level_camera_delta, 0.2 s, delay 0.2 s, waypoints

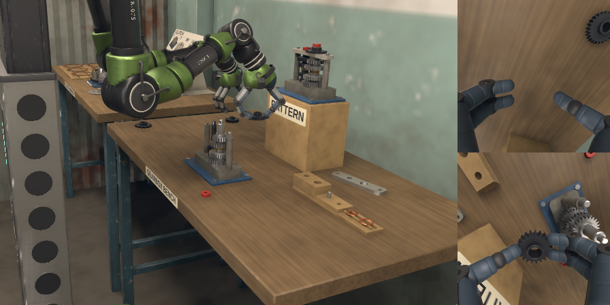R 93 365 1366, 1 100 0, -100 1 -10, 32, tips 0 -25 128, 12 25 130, -12 24 131. L 21 444 1772, 1 100 1, 69 -2 73, 50, tips 0 34 131, 12 -33 132, -12 -33 132. Base. Camera 529, 1 32 95, 100 -3 0

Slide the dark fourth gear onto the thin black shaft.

R410500530500468501486t500509497i500491496m500491496 L510530610499490500501t500500500i500500500m500500500 B500500500
